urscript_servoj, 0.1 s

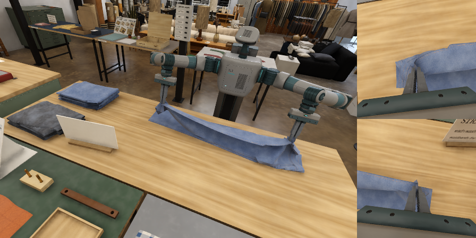R joints 98 63 -78 105 -91 96 -139, 609 -409 1020, 26 0 -97, 1 -100 0, 6. L joints 93 62 -76 111 -94 96 -132, 599 373 996, 26 0 -97, 0 -100 0, 5. Torso joints 615. Base. Camera 1483 -24 1617, -76 -23 -61, -35 93 8
servoj([1.7081, 1.1043, -1.3668, 1.8371, -1.5958, 1.6737, -2.4233]) # right
rq_move(243) # right
servoj([1.6268, 1.0761, -1.3200, 1.9344, -1.6385, 1.6668, -2.2978]) # left
rq_move(245) # left
set_torso([0.615])
set_base([0.000, 0.000, 0.0000])

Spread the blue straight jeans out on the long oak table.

servoj([1.7057, 1.0969, -1.3698, 1.8249, -1.5991, 1.6742, -2.4284]) # right
servoj([1.6249, 1.0694, -1.3229, 1.9220, -1.6408, 1.6677, -2.3035]) # left
rq_move(255) # left
set_base([-0.011, 0.000, 0.0001])
